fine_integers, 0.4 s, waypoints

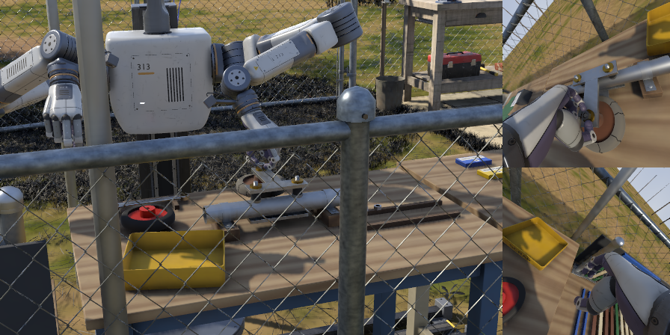R 604 -208 222, 0 0 -100, 100 -1 0, 48, tips 15 15 124, 24 78 125, 6 79 125, -10 40 66, -21 39 60. L 466 214 101, -1 0 -100, -83 -55 1, 12, tips 18 -28 106, 18 -64 108, 6 -45 63, -10 -42 56, -22 -42 51. Base. Camera 2090 -86 651, -94 16 -31, 17 98 -2
60389,-20845,22162,-22293,-22128,-3,4837,1510,1513,12415,2364,7824,12526,597,7876,12512,-1009,4004,6644,-2135,3902,5963,46611,21379,10144,27669,-14826,-123,1172,1784,-2798,10642,1800,-6427,10801,631,-4512,6279,-1014,-4173,5617,-2200,-4220,5083,0,0,0

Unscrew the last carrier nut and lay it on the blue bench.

60413,-20853,22141,-22300,-22127,10,4861,1525,1480,12416,2362,7840,12527,593,7884,12508,-1014,4009,6656,-2058,3906,5972,46881,21368,10221,18711,-25192,19,1025,1782,-2902,10670,1704,-6517,10778,631,-4377,7111,-1014,-4073,6218,-2095,-3904,5536,-4,0,2
